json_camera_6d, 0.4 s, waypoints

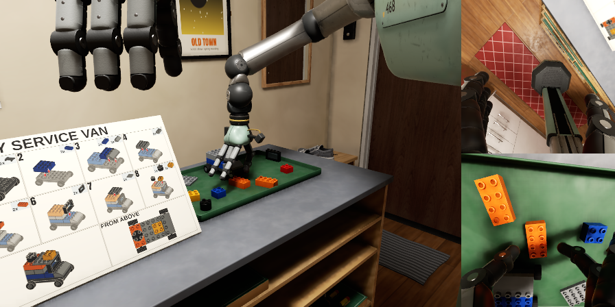R 27 52 985, 1 96 26, -67 20 -71, 52, tips 0 -35 145, 23 100 131, 0 34 146, -23 100 131. L -70 -77 265, 3 96 29, 10 -29 95, 126, tips 0 76 145, 23 -74 147, 0 -74 147, -23 -74 147. Base. Camera 397, -4 -96 -29
{"right": {"position": [0.027, 0.052, 0.985], "rotation": [0.740, 0.173, -0.650, -0.672, 0.199, -0.713], "gripper": 0.052, "thumb": [0.000, -0.035, 0.145], "index": [0.023, 0.100, 0.131], "middle": [0.000, 0.034, 0.146], "ring": [-0.023, 0.100, 0.131]}, "left": {"position": [-0.070, -0.077, 0.265], "rotation": [-0.994, 0.002, 0.109, 0.104, -0.292, 0.951], "gripper": 0.126, "thumb": [0.000, 0.076, 0.145], "index": [0.023, -0.074, 0.147], "middle": [0.000, -0.074, 0.147], "ring": [-0.023, -0.074, 0.147]}, "base": [0.000, 0.000, 0.000]}

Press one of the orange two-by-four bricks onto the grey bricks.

{"right": {"position": [0.027, 0.057, 0.986], "rotation": [0.740, 0.174, -0.649, -0.672, 0.197, -0.714], "gripper": 0.054, "thumb": [0.000, -0.035, 0.145], "index": [0.023, 0.102, 0.129], "middle": [0.000, 0.034, 0.147], "ring": [-0.023, 0.102, 0.129]}, "left": {"position": [-0.070, -0.077, 0.266], "rotation": [-0.994, 0.002, 0.109, 0.103, -0.291, 0.951], "gripper": 0.126, "thumb": [0.000, 0.076, 0.145], "index": [0.023, -0.074, 0.147], "middle": [0.000, -0.074, 0.147], "ring": [-0.023, -0.074, 0.147]}, "base": [0.000, 0.000, 0.000]}
